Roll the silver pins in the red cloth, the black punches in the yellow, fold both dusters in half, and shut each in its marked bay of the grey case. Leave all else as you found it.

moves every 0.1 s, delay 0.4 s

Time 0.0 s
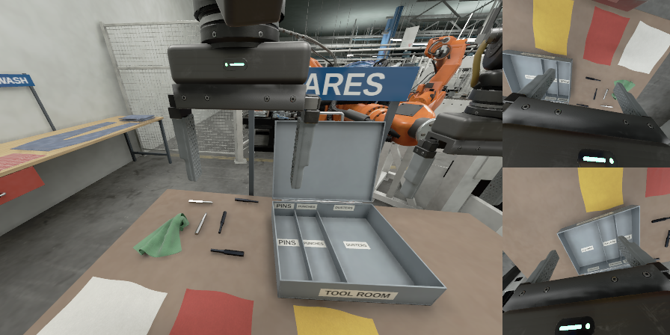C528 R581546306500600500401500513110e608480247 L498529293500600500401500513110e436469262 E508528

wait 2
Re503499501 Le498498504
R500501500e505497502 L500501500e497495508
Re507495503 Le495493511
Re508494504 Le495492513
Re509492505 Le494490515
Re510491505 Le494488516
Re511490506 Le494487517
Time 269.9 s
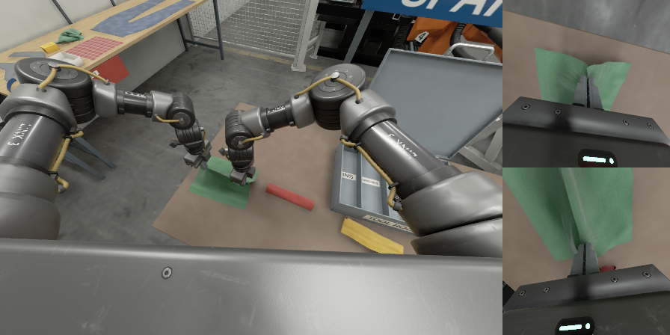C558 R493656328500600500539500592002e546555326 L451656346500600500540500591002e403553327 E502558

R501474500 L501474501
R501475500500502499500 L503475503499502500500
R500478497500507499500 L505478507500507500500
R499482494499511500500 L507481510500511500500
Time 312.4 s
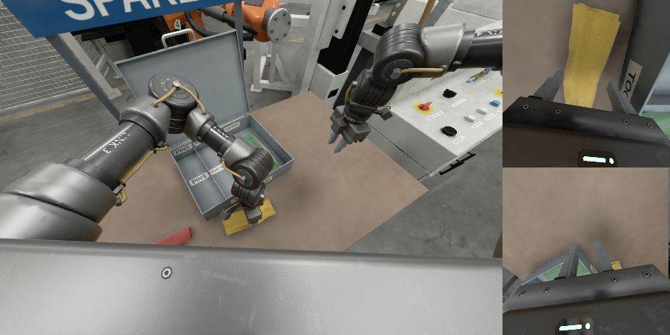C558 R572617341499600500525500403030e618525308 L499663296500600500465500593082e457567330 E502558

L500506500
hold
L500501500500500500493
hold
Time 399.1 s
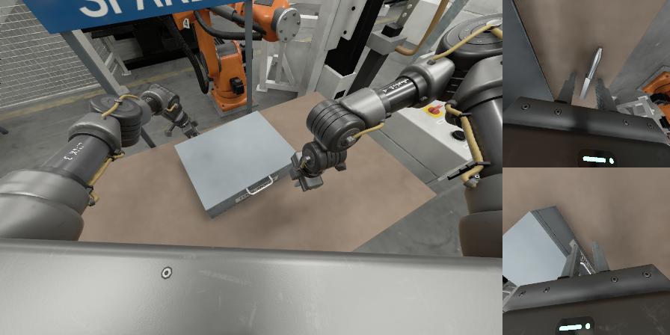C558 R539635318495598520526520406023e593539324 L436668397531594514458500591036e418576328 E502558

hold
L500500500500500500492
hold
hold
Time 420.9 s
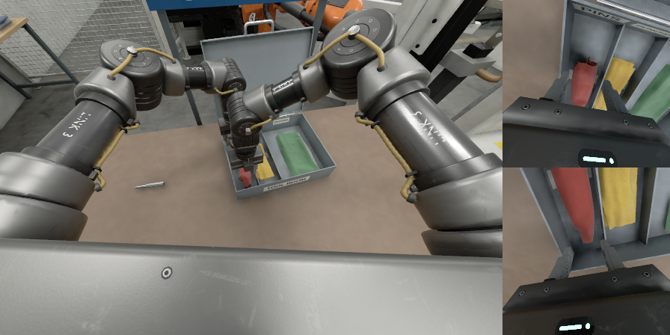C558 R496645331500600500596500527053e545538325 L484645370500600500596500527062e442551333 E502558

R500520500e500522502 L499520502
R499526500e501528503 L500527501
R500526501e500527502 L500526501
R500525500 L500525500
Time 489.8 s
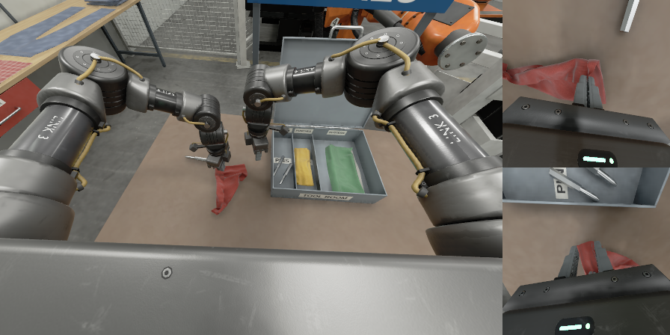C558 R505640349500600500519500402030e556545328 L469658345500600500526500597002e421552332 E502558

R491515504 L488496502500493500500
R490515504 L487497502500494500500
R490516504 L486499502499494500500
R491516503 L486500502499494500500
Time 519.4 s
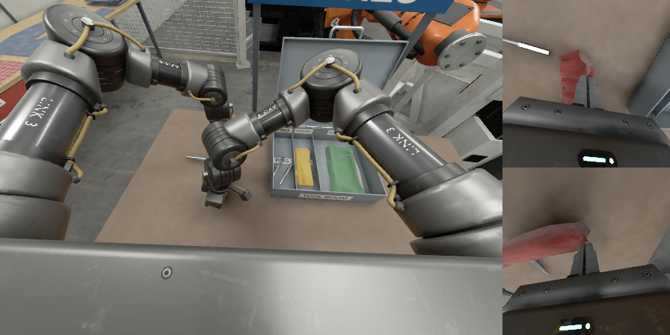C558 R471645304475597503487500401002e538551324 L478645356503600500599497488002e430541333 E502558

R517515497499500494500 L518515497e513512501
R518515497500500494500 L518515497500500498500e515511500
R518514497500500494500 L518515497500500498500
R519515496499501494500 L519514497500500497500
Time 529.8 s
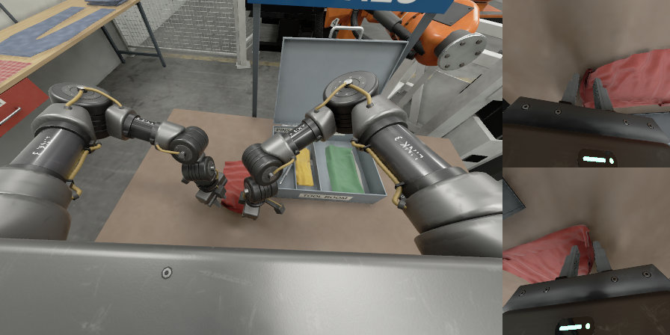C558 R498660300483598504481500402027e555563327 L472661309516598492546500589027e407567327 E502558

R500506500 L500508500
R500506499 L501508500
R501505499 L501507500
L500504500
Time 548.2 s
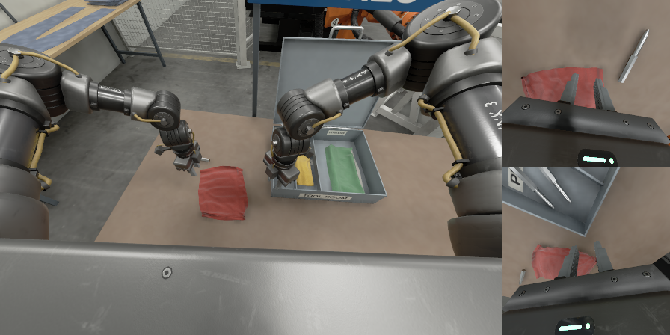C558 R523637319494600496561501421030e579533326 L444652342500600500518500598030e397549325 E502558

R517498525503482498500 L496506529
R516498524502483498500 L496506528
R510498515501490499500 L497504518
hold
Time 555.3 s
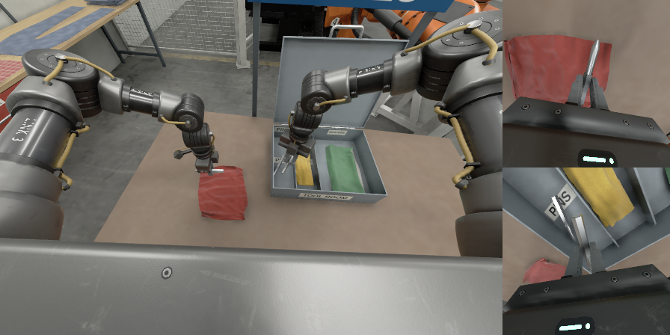C558 R537640340494599491583500445015e589538325 L462655336500600500501500600015e410554330 E502558

R493492492500506500500 L514508480500497500500
R492494491500507500500 L510509486
R491496490500508500500 L505509493500499500500
R491498490500509500500 L502509497
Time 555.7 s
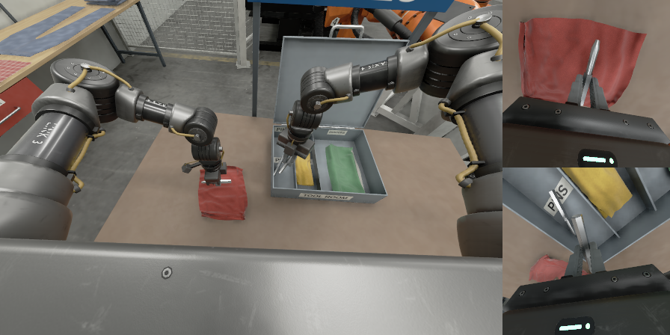C558 R535637337494599492579500439015e589536324 L469658326500600500496500600015e417559331 E502558

R491498490500509500500 L500509499
R491498490500509500500 L499508500e501505499
R491497490500508500500 L500508500e501502500
R494498494500505500500
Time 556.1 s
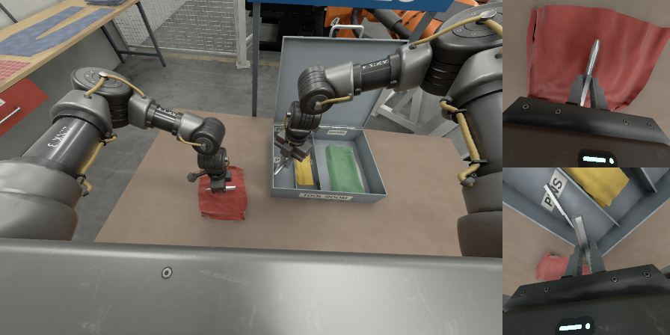C558 R531635334493599493571500430015e588536325 L472663322500600500494500600015e420563331 E502558

hold
L500500500
L500500500
hold
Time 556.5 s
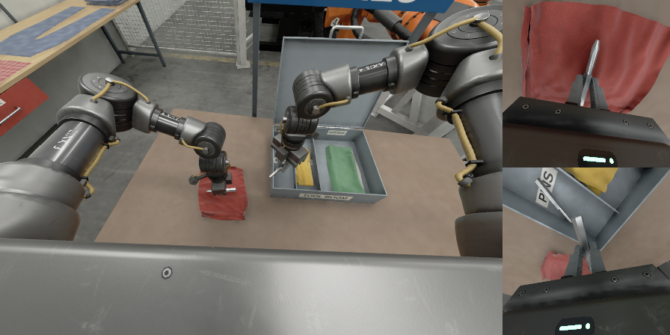C558 R528635330492600494563500422015e587537325 L472666322500600500494500600015e421565331 E502558

L500500500
L500502500
L500503500
L500502500
L500502499
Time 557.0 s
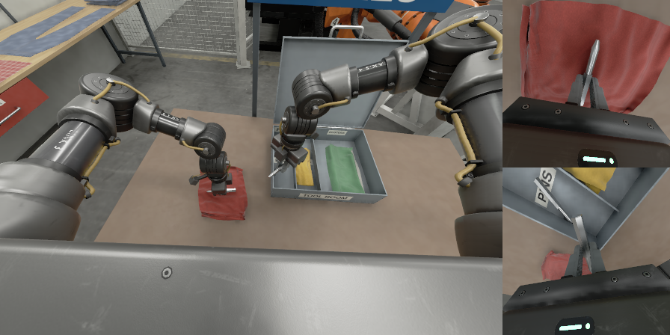C558 R528635330492599494563500422015e587537325 L472666322500600500494500600015e421565331 E502558

L500502499500499499500
hold
hold
hold
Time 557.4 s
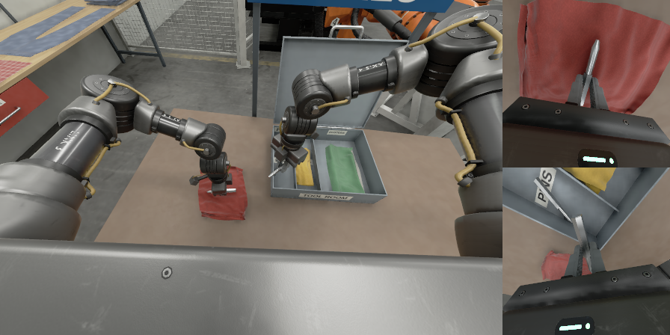C558 R528635330492599494563500422015e587537325 L472667322500600500494500600015e421566331 E502558

L500500500500500500510
L500500500500500500506
hold
hold
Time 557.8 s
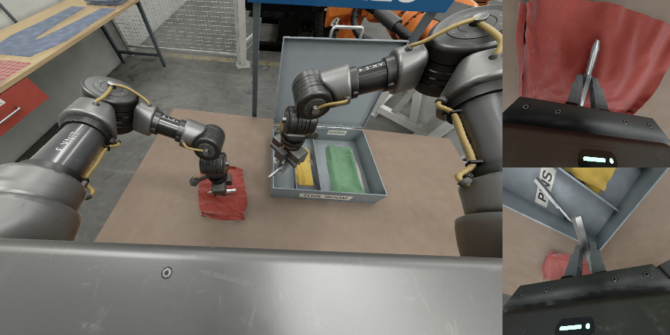C558 R528635330492599494563500422015e587537325 L472668322501600500493500600015e420566331 E502558

hold
L500500500500500501495
hold
hold
hold
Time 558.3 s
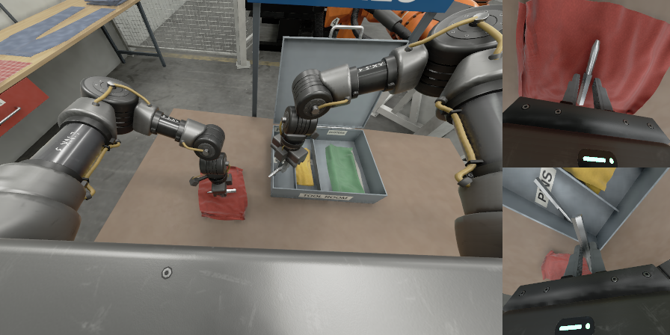C558 R528635330492599494563500422015e587537325 L472668322501600500493500600025e420566331 E502558

hold
R496500497500503500500 L500493499
R493500495500506500500 L500487499500500499500
R490500494500507500500 L499484499
R489500494500507500500 L496485498500500499503
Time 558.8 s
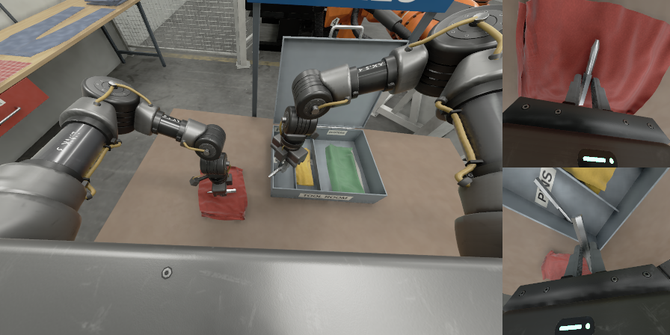C558 R528635330492599494563500422015e587537325 L472668322500600500493500600020e421566331 E502558

R486502494500507500500 L490484496
R482504495500508500500e486503504 L483484493
R478505494500510500500e481505504 L477485490
R476506494500510500500e480507504 L473485488
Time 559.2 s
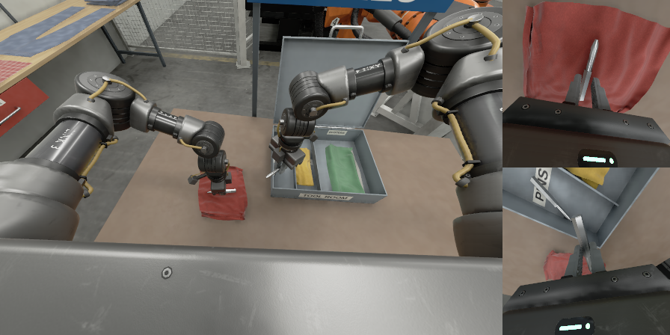C558 R525635328492599494557500418015e584538326 L472663322501600500493500600020e419562331 E502558

R476507494500510500500e479509503 L472485487
R476507494500510501500e478508502 L472484488500500500503
R475508494500510501500 L472485488
R474508494500510500500 L473485488
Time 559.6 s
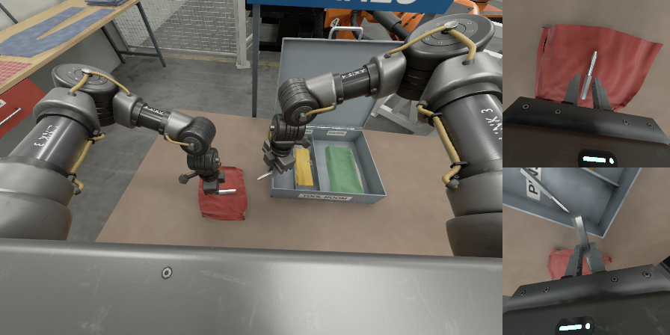C558 R517638326491599495545500411015e576541327 L464657319501600500493500600023e409558329 E502558

R472511493500509500500 L474488488
R471513492500507500500 L476490488
R470514493500506500500 L478492489
R470514493500506500500 L480494489
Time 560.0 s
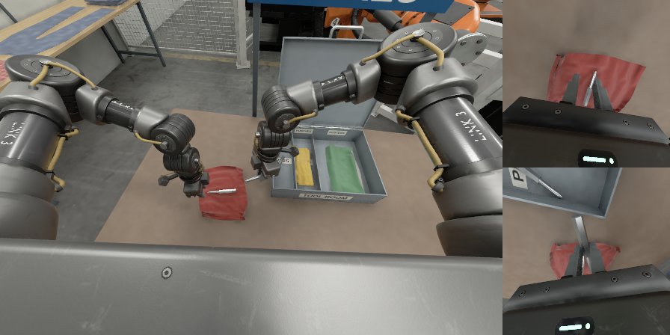C558 R507641324490599497532500405015e567545328 L452650313502600500493500600026e397552325 E502558

R471514492500506500500 L482495489500500501503
R471514492501505500500 L482494489e484494490
R470515493501505500500 L482494490e482494488
R470515493500506501500 L482494490e480493485
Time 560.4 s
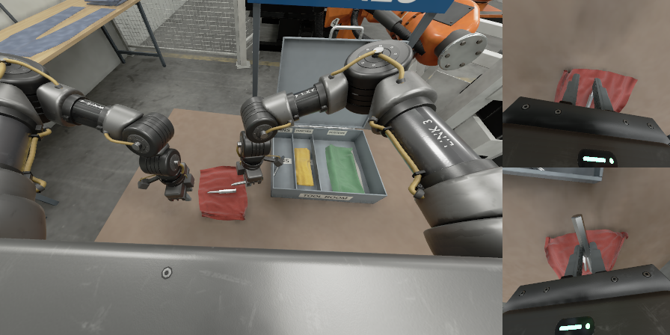C558 R494646321490599497521500402015e554552328 L442646309502600500493500600026e387550320 E502558

R471515492500506501500 L482495489
R473514493500506500500 L483495490
R480513495e477509491 L487496492e486495488
R487512497 L491498494e492492493
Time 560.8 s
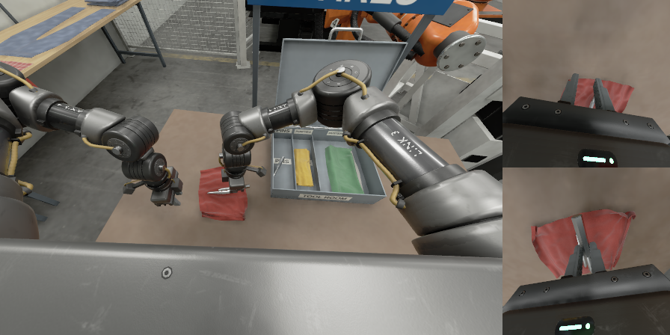C558 R481654318490599498513500401015e541559325 L434645304501600500493500600029e379548315 E502558

R494510499 L496499496e502483501
R498512499e499514497 L498499497e509475506
R500512500e502517497 L499499498e514472508
R501513500e502516498 L498500498e512475507
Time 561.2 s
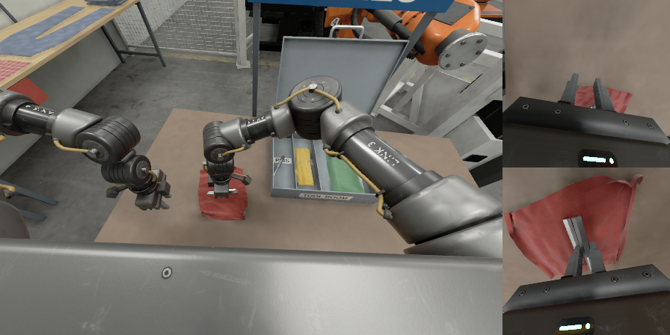C558 R472659315490599499507499400015e533563322 L428642301501600500493500600029e374545310 E502558

R501508500e501509499 Le508483503
R500502500501501500500 Le502493500
R500499500 Le502497501
R500499500500500500500
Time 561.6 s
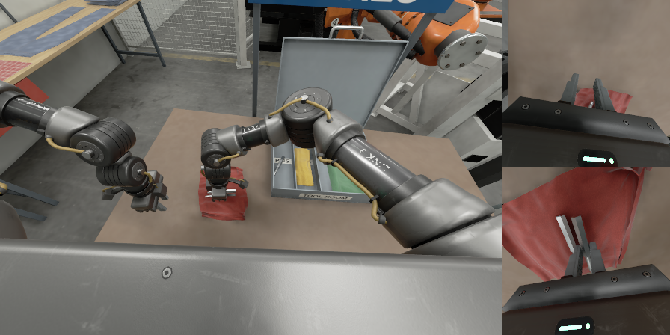C558 R470664315490599499507499400015e532569320 L427642299501600500493500600029e379535313 E502558

hold
hold
hold
R500501499
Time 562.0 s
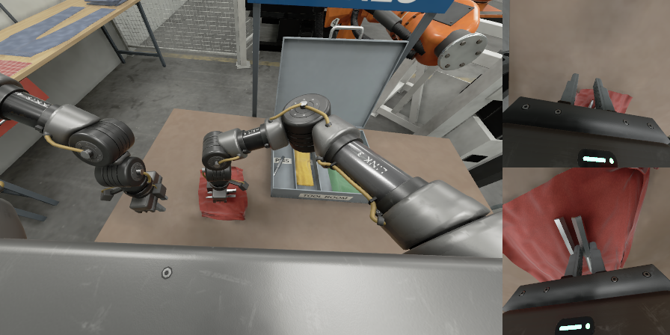C558 R471666315490599500506500400015e533570320 L426642299501600500493500600029e380533313 E502558

R500502499
R501503499
R501503499
R501503499
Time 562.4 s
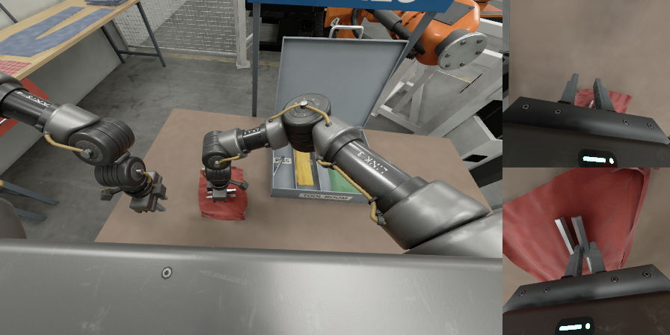C558 R470666315489599499506500400015e532570320 L426642299501600500493500600029e380533313 E502558

R501502499
hold
R500500500
R500500500
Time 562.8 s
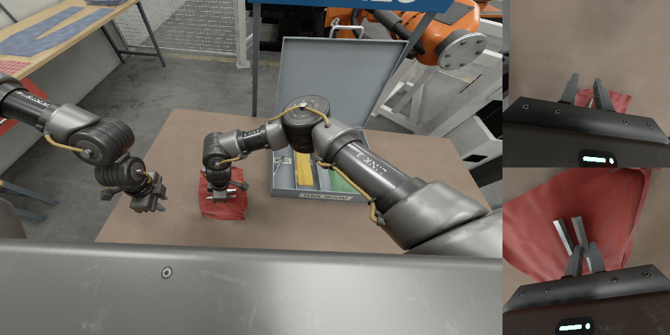C558 R471667315489599499506500400015e532571320 L426642299501600500493500600029e380533313 E502558

hold
R500500499500500500510
R500500499500500500506
R501500498
R501499498
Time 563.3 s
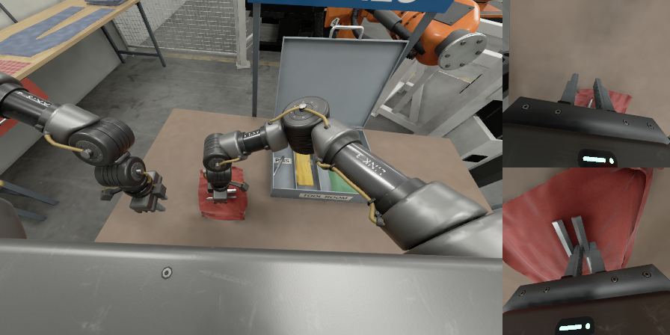C558 R471668315489599499506500400015e532571320 L426642299501600500493500600029e380533313 E502558

hold
R500500500
hold
hold
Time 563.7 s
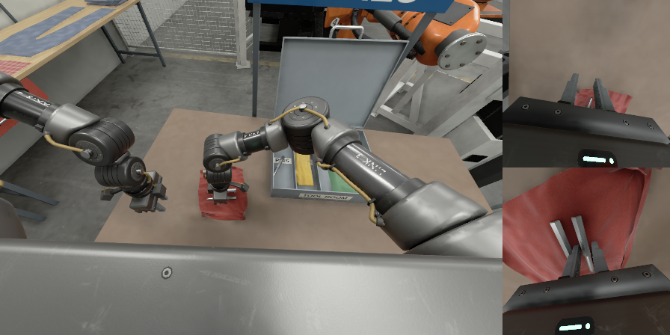C558 R471668314489599499506500400021e532572320 L426642299501600500493500600029e380533313 E502558

hold
R500493500
R500487500
R501484501
R503483502500499500500
R511481507500495500500
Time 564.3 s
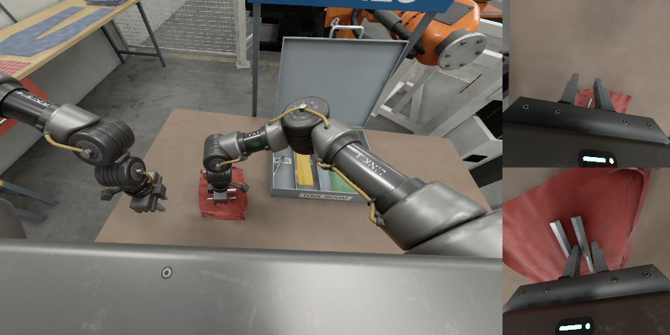C558 R471668314490599499506500400021e532571320 L426642299501600500493500600029e380533313 E502558

R519480513500491500500
R525480518500488500500
R528481519500487500503
R529481520499487500500e526477509
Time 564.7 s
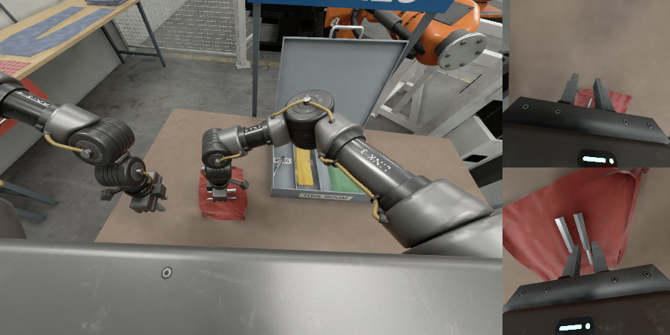C558 R472661315490599499508500400021e535566322 L426642299501600500493500600029e380533313 E502558

R528481520499487500500
R528481519500487500500
R529481519500487500500
R530482520500487500500
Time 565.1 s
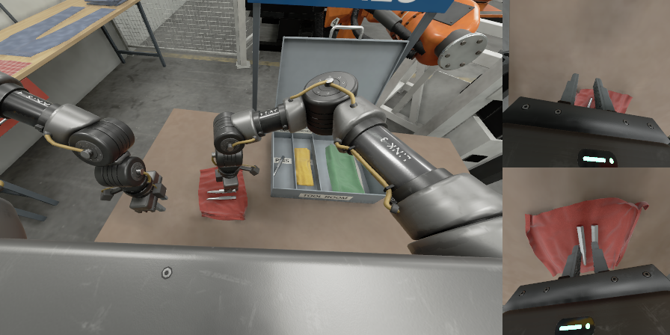C558 R482652322490599498525500403023e546557326 L426642299501600500493500600029e380533313 E502558

R531484521500487500500
R531488521500485499500
R532493522500484499500
R533498521500484500500
